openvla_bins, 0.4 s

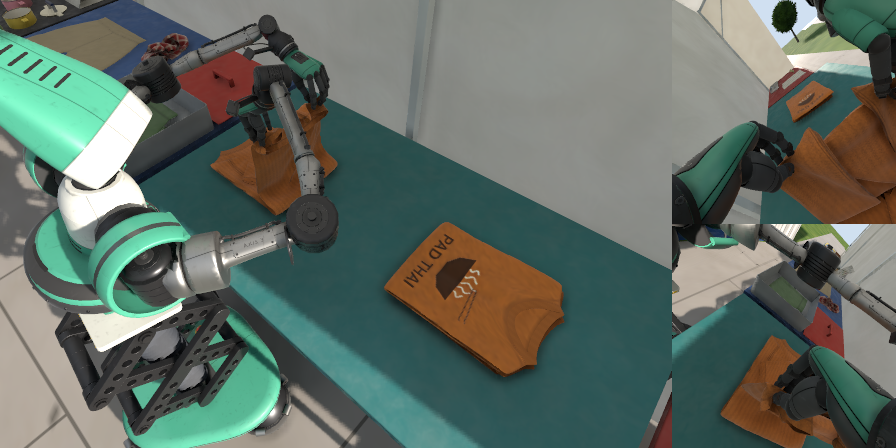R -197 -213 1046, 11 66 74, -73 -46 51, 1, tips 15 35 124, 21 51 126, 2 51 127, -13 49 122, -28 49 109. L -62 -336 1141, 27 75 60, -70 -28 65, 1, tips 18 -42 123, 29 -58 125, 4 -58 126, -12 -54 122, -27 -54 109. Base. Camera 902, -5 -63 -77

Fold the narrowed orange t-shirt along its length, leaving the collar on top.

154 132 93 135 121 133 0 128 128 128 128 128 128 128 128 128 128 128 128 128 128 128 155 131 94 131 125 131 0 128 128 128 128 128 128 128 128 128 128 128 128 128 128 128 128 128 128
